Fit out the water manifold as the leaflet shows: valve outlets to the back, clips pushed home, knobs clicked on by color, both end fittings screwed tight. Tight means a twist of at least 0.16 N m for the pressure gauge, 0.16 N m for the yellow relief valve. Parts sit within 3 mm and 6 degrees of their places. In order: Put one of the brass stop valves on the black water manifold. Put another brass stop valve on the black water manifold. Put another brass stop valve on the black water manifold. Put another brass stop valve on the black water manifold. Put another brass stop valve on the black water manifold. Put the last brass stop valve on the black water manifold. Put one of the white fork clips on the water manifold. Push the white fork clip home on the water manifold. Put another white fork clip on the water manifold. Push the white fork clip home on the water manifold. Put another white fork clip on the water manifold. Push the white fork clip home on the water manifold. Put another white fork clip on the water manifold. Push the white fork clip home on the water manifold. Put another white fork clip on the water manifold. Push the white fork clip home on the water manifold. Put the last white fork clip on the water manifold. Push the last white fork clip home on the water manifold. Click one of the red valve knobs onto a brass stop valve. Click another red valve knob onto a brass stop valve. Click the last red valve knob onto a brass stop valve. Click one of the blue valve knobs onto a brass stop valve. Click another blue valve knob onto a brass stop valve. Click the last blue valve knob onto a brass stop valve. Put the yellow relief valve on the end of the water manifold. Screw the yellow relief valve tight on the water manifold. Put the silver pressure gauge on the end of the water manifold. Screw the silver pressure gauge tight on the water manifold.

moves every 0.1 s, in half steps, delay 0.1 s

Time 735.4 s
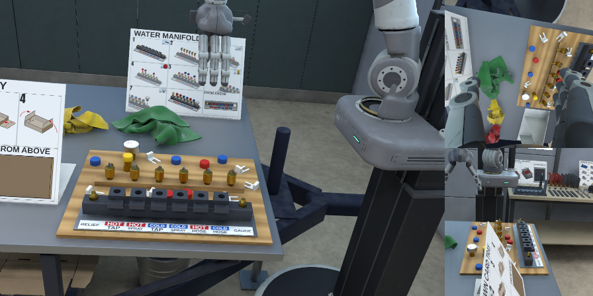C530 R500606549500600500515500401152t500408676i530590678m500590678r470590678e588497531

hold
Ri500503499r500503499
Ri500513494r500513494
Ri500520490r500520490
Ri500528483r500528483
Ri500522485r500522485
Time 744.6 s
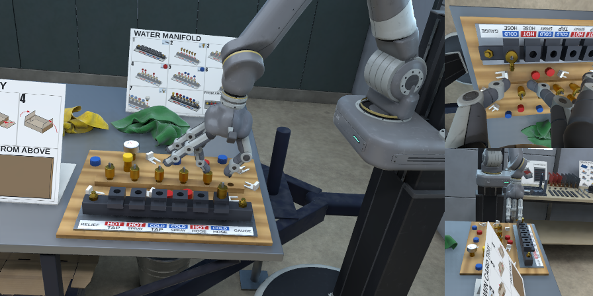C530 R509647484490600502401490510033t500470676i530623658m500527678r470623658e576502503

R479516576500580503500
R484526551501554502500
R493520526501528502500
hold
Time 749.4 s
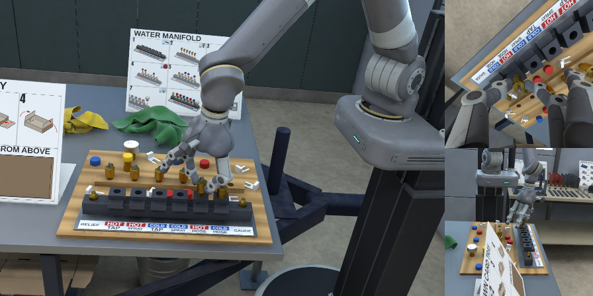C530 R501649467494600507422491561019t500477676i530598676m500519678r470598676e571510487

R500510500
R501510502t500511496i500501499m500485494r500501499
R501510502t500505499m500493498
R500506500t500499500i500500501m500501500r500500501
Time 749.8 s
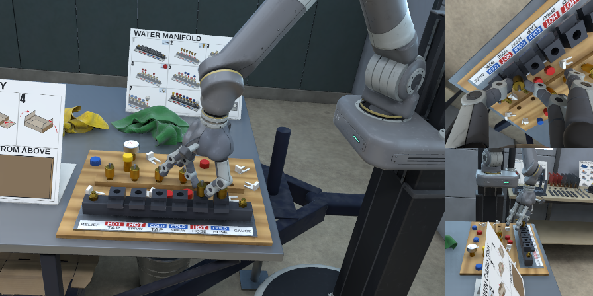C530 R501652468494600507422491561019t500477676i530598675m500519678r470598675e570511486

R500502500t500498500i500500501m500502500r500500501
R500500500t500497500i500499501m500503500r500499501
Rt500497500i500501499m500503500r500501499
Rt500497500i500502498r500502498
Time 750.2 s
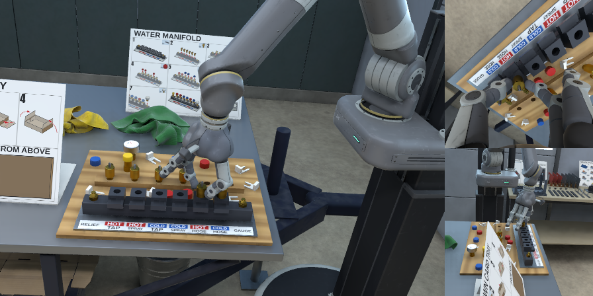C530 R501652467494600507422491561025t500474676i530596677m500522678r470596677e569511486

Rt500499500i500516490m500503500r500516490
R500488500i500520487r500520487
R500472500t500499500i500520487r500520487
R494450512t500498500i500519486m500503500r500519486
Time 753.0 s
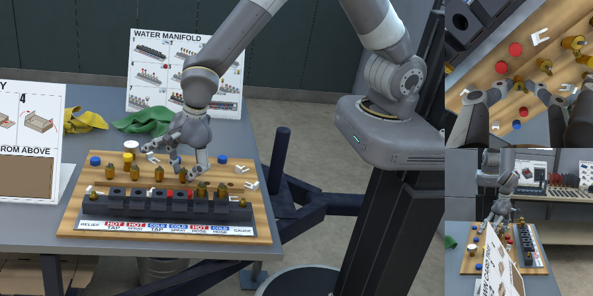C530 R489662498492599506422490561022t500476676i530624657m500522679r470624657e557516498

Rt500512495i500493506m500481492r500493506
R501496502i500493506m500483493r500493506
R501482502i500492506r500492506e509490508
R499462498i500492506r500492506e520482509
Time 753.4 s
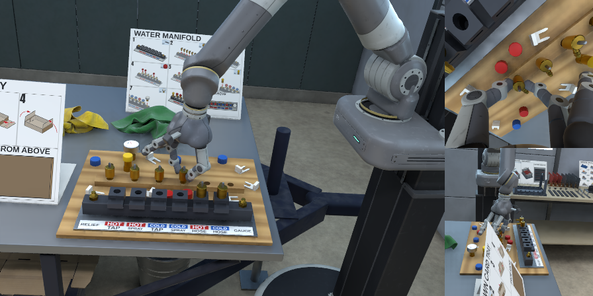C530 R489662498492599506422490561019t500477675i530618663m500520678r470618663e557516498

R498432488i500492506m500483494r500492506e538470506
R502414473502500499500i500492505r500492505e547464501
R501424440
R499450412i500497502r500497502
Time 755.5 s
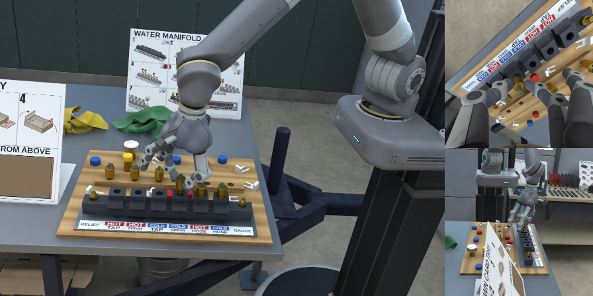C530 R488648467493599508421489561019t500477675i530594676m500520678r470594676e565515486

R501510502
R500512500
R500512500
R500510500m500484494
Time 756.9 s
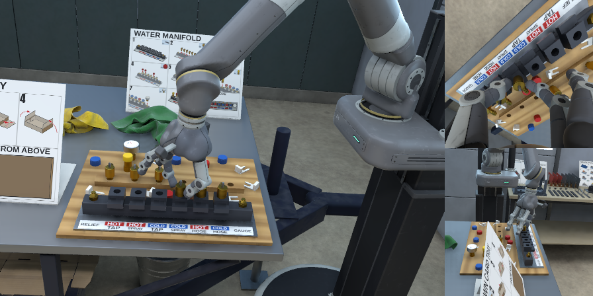C530 R489652467493599508422489561028t500473676i530603672m500524678r470603672e563516485

R487430526500498500500i500514490r500514490
R473442552500496500500i500508494r500508494
R457472583500496500500i500504497r500504497
R447516601497496500500i500502498r500502498
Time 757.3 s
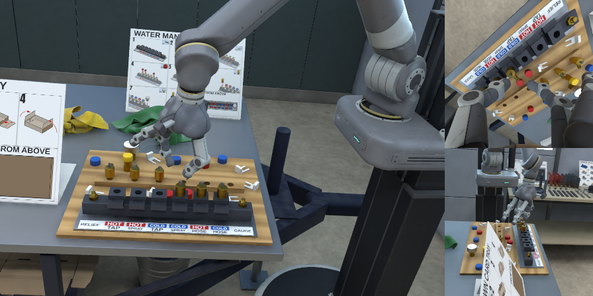C530 R486639472492599507421489560033t500471676i530622659m500527678r470622659e567511491

R446554605497496500500
R453562586498496501500
R471552557
R487532528
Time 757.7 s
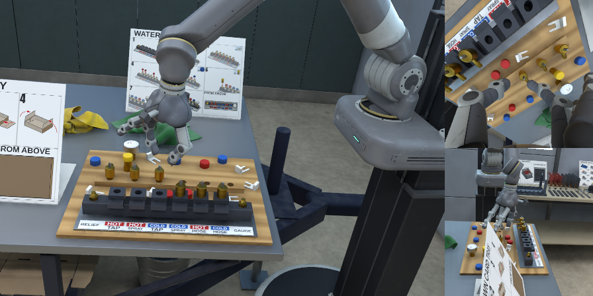C530 R474647494492600506419490557034t500470676i530624657m500527678r470624657e556516499

R496512511
hold
hold
R499500498500498500500
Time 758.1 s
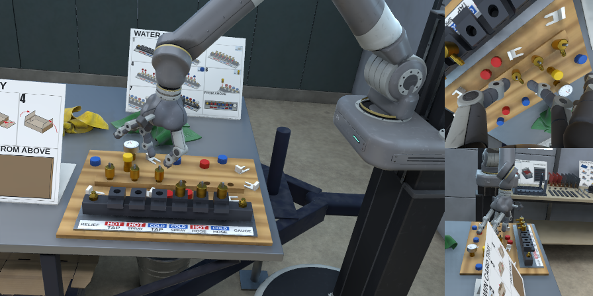C530 R472652498491599506419490557034t500470676i530624657m500527678r470624657e553519500

R500508497
R502520499
R502534499
R500544500
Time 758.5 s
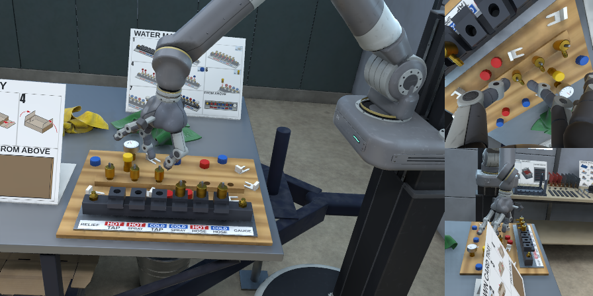C530 R473654497491599506418490556034t500470676i530624657m500527678r470624657e553520500

R500538500
R500526500t500504500m500496500
R500512500t500505500m500495500
R502506499t500505500
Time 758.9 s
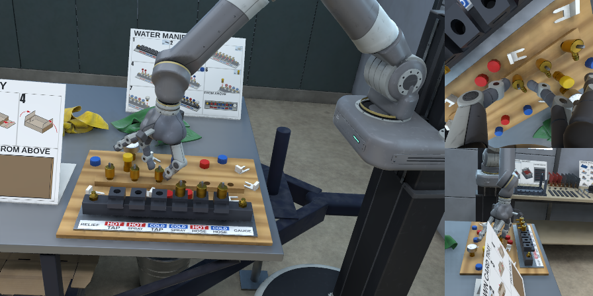C530 R472661497492599506418490556033t500471676i530624657m500527678r470624657e549524499

Rt500505500m500495500
Rt500505500m500495500
Rt500505500m500495500
Rt500502499i500500501m500496498r500500501
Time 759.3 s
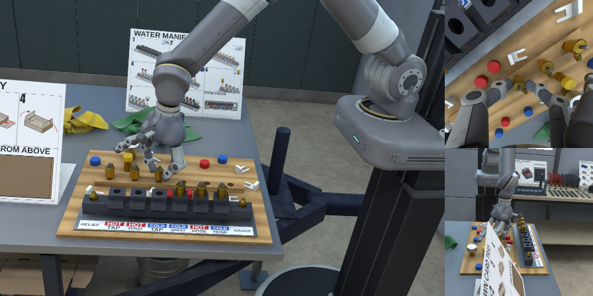C530 R473662497491599506418490556023t500476676i530624657m500522678r470624657e549524499

Rt500506498i500496504m500489496r500496504
Rt500510496i500493506m500483493r500493506
R500498500t500511496i500493506r500493506
R500482500t500512496i500492506m500483494r500492506
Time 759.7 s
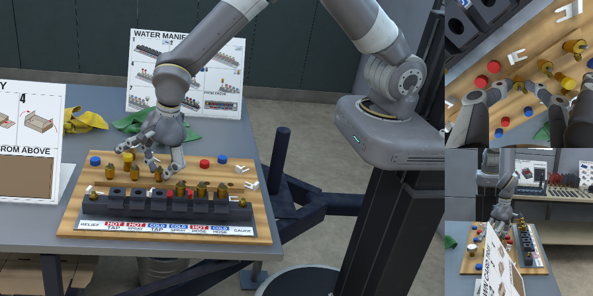C530 R473662497491599506418490556020t500477676i530621660m500520678r470621660e549524499

R500462500i500492506r500492506
R503432490i500492506r500492506
R503414475i500492505r500492505
R507424441i500492505r500492505
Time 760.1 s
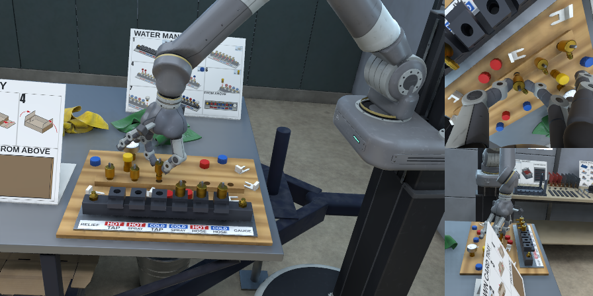C530 R473654496491599505418490556019t500477676i530612667m500520678r470612667e553520500

R510450413502500499500i500492504r500492504
R512476393i500492504r500492504
R514494392i500493504r500493504
R511508417i500493503r500493503
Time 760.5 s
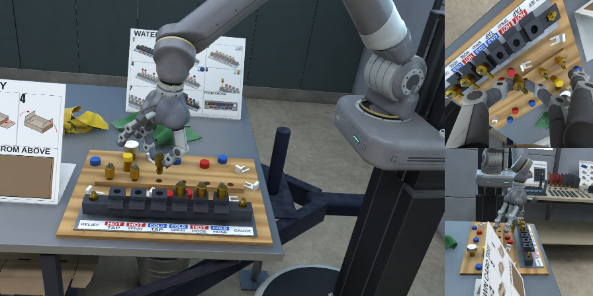C530 R475642479491599506418489556019t500477676i530602673m500520678r470602673e559516493

R506514449
R503510478
R501502494
hold
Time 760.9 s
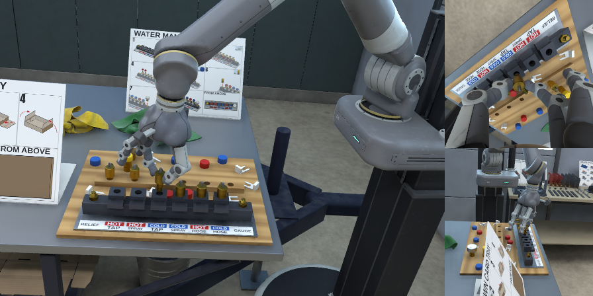C530 R476644466492599506418489556019t500477676i530595676m500520678r470595676e559519486

hold
hold
R500504500
R500508500502502499500
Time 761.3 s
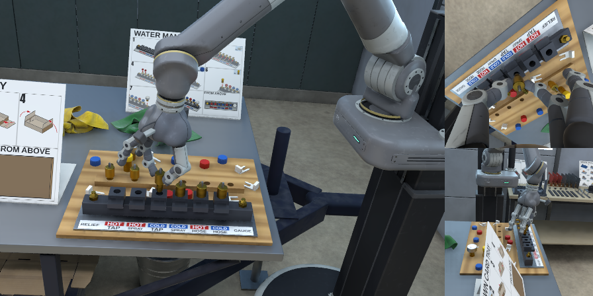C530 R476644466492599506418490556019t500477676i530595676m500520678r470595676e559518487

R500512500
R500512500
R500510500
R500508500
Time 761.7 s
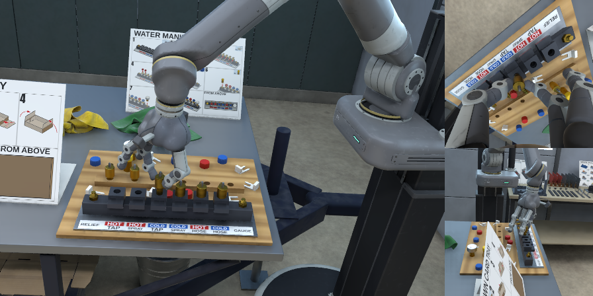C530 R476647466492599507418490557019t500477676i530595676m500520678r470595676e558520486

R500510500
R500510500
R500510500
R500510500
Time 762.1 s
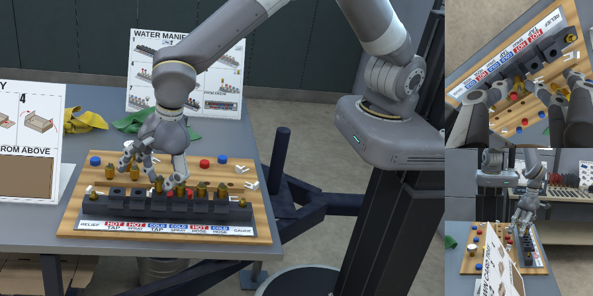C530 R476649466492599507418490557019t500477676i530595676m500520678r470595676e557521485

R501512502
R501510502m500484494
R500508500t500505498m500492497
R500506500t500499500m500500501
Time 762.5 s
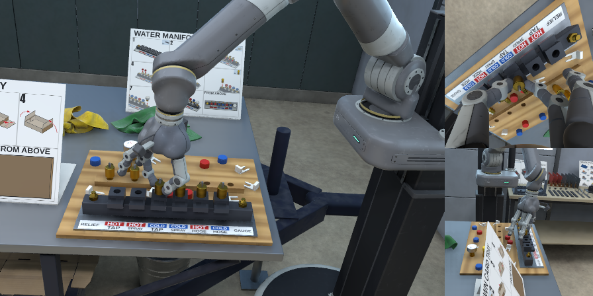C530 R476652466492599507418490557019t500477676i530595676m500520678r470595676e556522485

Rt500498500m500502500
R500502500t500497500m500503500
Rt500496500m500503499
Rt500497500
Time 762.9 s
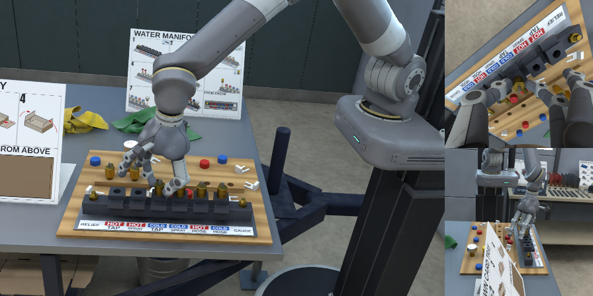C530 R476652466492599507418490557025t500475676i530595676m500523678r470595676e556522485

Ri500510495m500502500r500510495
R500488500i500517491r500517491
R498470501t500499500i500517490m500502501r500517490
R493448511t500498500i500516489m500503500r500516489
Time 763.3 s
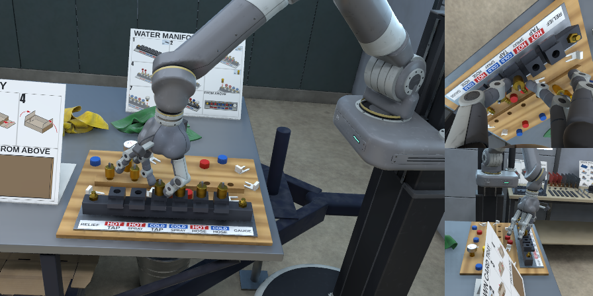C530 R476651466492599507418490557029t500472676i530607670m500525678r470607670e556522485

R486430527i500513491r500513491
R467442555i500509493r500509493
R447474584i500506495m500501500r500506495
R433516599500500500500i500502498r500502498
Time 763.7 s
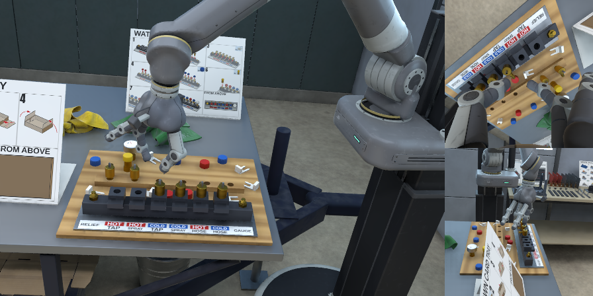C530 R471638475492599507418489557033t500471676i530622660m500527678r470622660e559518490

R433552602498500501500i500505496r500505496
R447564584
R465554556
R481534528
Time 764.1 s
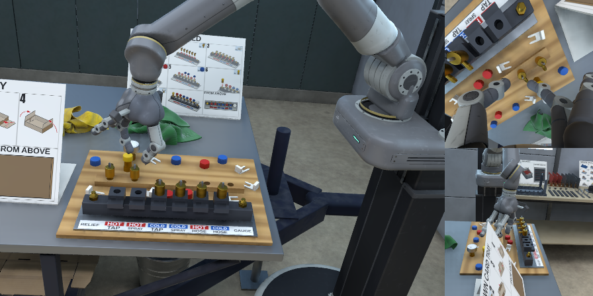C530 R458649494492600506418490557034t500471676i530624658m500527678r470624658e548525498

hold
hold
R501500502
R501508502
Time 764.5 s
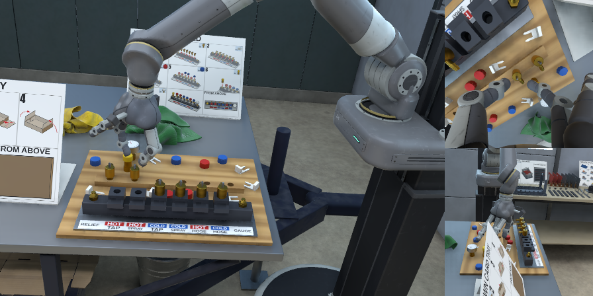C530 R456651496491599506418489557034t500471676i530625657m500527678r470625657e545528499

R500520500
R502536499
R500544500
R500538500
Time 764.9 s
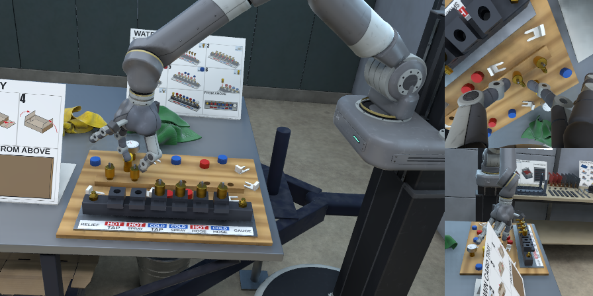C530 R457657496491599506418489557034t500471676i530625657m500527678r470625657e543530499

R500524500t500505500m500496500
R500514500
R500508500t500505500m500496500
Rt500505500m500496500
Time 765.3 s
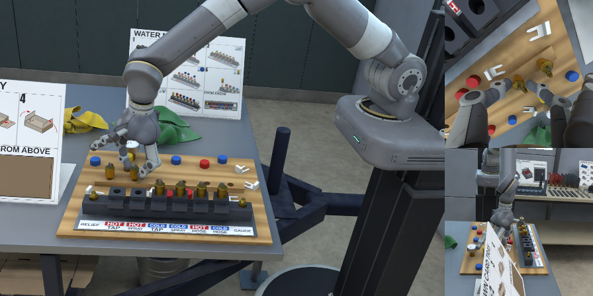C530 R457662496491599506418489557027t500474676i530625657m500524678r470625657e541533498

Rt500505500m500496500
Rt500505500m500496500
Rt500503499i500499501m500496499r500499501
Rt500506497i500496504m500489496r500496504
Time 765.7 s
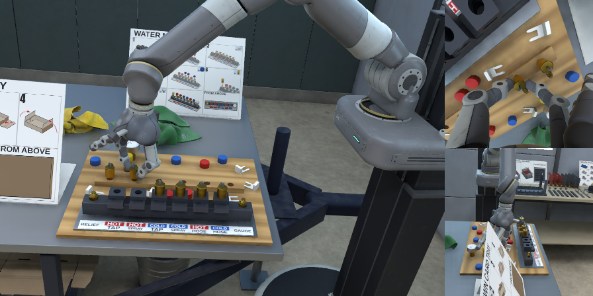C530 R456662496491599506418489557022t500478676i530625657m500523678r470625657e541534498

Rt500510495i500493506m500483493r500493506
R500496500i500492507m500483493r500492507
R500482500t500511496i500492506m500483494r500492506
R502462499i500492506r500492506
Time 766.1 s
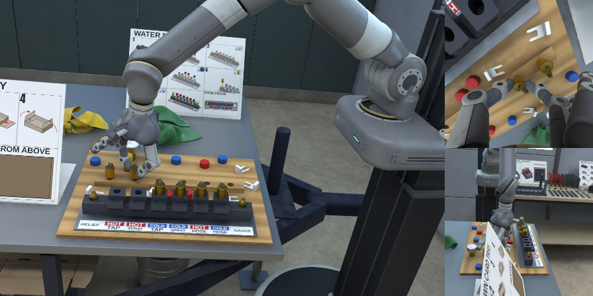C530 R456662496491599506418489557020t500478675i530618663m500521677r470618663e541534498

R504432489i500492506r500492506
R506412475i500492505r500492505
R513424443
R521450411
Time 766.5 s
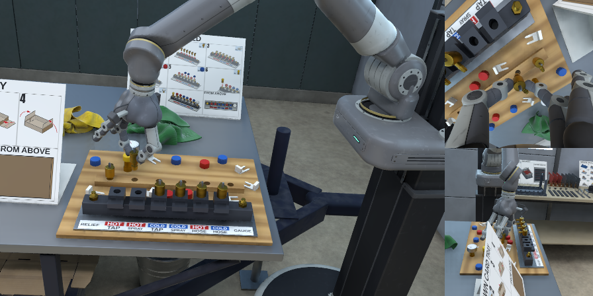C530 R457647493491599506419489557020t500478675i530608670m500521677r470608670e546527498

R526478392i500495503r500495503
R526494392i500493503r500493503
R519506418
R511514450
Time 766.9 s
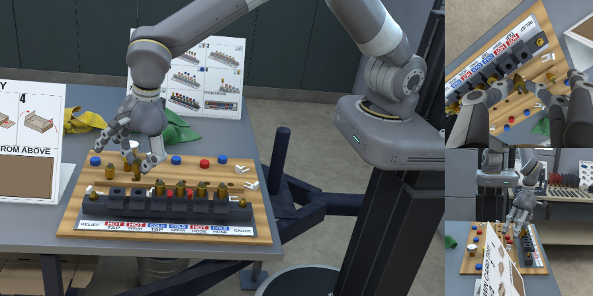C530 R463642470491599506418489557020t500478675i530600674m500521677r470600674e552524489

R504510479i500495502r500495502
hold
hold
R501500502
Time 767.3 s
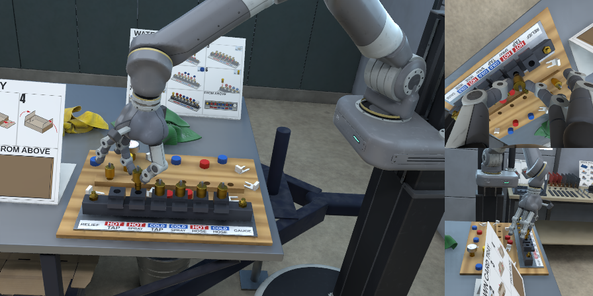C530 R464644466491599506419489557020t500478675i530595676m500521677r470595676e552526485

hold
R502504499501500502500
R502508496504500502500
R503510495504500502500
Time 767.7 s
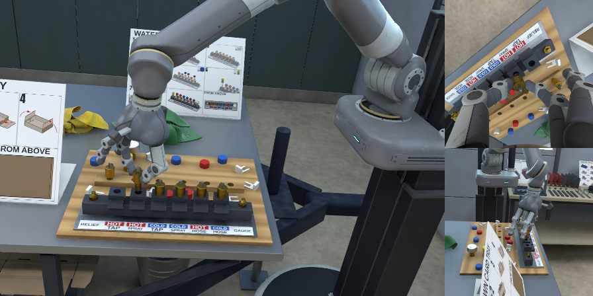C530 R464645466491599507419488557020t500478675i530595676m500521677r470595676e552526485

R502510499
R501510502
R501510502
R502510499
